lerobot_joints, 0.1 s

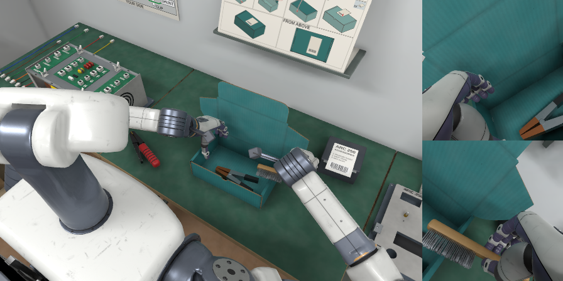R joints 50 52 -57 126 38 -81 57, 510 -181 131, 4 0 -100, 99 11 4, 10, tips 15 34 124, 20 59 125, 5 60 124, -12 61 121, -28 58 110. L joints 57 39 -70 126 29 -85 79, 494 71 125, 7 -16 -98, -100 3 -8, 80, tips 15 1 125, 21 -95 125, 4 -94 126, -12 -95 122, -28 -95 107. Torso joints 691. Base. Camera -25 -306 913, 51 39 -77, 55 -83 -5
{"right_j1.pos": 50.5, "right_j2.pos": 52.2, "right_j3.pos": -57.5, "right_j4.pos": 125.7, "right_j5.pos": 37.8, "right_j6.pos": -81.2, "right_j7.pos": 57.1, "right_grip.pos": 11, "right_thumb_x.pos": 15.0, "right_thumb_y.pos": 34.1, "right_thumb_z.pos": 124.2, "right_index_x.pos": 20.4, "right_index_y.pos": 58.8, "right_index_z.pos": 125.4, "right_middle_x.pos": 4.7, "right_middle_y.pos": 60.4, "right_middle_z.pos": 123.6, "right_ring_x.pos": -11.9, "right_ring_y.pos": 61.5, "right_ring_z.pos": 121.5, "right_little_x.pos": -27.7, "right_little_y.pos": 58.4, "right_little_z.pos": 109.5, "left_j1.pos": 56.7, "left_j2.pos": 39.4, "left_j3.pos": -70.3, "left_j4.pos": 126.4, "left_j5.pos": 29.1, "left_j6.pos": -84.8, "left_j7.pos": 78.8, "left_grip.pos": 83, "left_thumb_x.pos": 15.1, "left_thumb_y.pos": 0.7, "left_thumb_z.pos": 124.7, "left_index_x.pos": 21.0, "left_index_y.pos": -94.6, "left_index_z.pos": 125.4, "left_middle_x.pos": 4.4, "left_middle_y.pos": -93.8, "left_middle_z.pos": 125.5, "left_ring_x.pos": -12.3, "left_ring_y.pos": -94.6, "left_ring_z.pos": 121.9, "left_little_x.pos": -27.8, "left_little_y.pos": -95.4, "left_little_z.pos": 106.9, "t1.pos": 690.9, "forward.pos": 0.0, "left.pos": 0.0, "turn_left.pos": 0.0}

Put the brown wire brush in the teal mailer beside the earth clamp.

{"right_j1.pos": 52.3, "right_j2.pos": 42.5, "right_j3.pos": -59.9, "right_j4.pos": 123.1, "right_j5.pos": 33.4, "right_j6.pos": -86.7, "right_j7.pos": 60.0, "right_grip.pos": 0, "right_thumb_x.pos": 18.7, "right_thumb_y.pos": 59.9, "right_thumb_z.pos": 113.4, "right_index_x.pos": 19.8, "right_index_y.pos": 39.7, "right_index_z.pos": 117.4, "right_middle_x.pos": 4.8, "right_middle_y.pos": 55.7, "right_middle_z.pos": 121.9, "right_ring_x.pos": -11.8, "right_ring_y.pos": 60.1, "right_ring_z.pos": 121.1, "right_little_x.pos": -27.6, "right_little_y.pos": 58.7, "right_little_z.pos": 109.5, "left_j1.pos": 56.1, "left_j2.pos": 50.0, "left_j3.pos": -68.5, "left_j4.pos": 129.8, "left_j5.pos": 34.2, "left_j6.pos": -78.4, "left_j7.pos": 71.9, "left_grip.pos": 83, "left_thumb_x.pos": 15.2, "left_thumb_y.pos": 0.6, "left_thumb_z.pos": 124.7, "left_index_x.pos": 21.0, "left_index_y.pos": -94.7, "left_index_z.pos": 125.4, "left_middle_x.pos": 4.4, "left_middle_y.pos": -93.9, "left_middle_z.pos": 125.5, "left_ring_x.pos": -12.3, "left_ring_y.pos": -94.8, "left_ring_z.pos": 122.0, "left_little_x.pos": -27.9, "left_little_y.pos": -96.0, "left_little_z.pos": 106.6, "t1.pos": 691.2, "forward.pos": 0.0, "left.pos": -0.1, "turn_left.pos": 0.0}
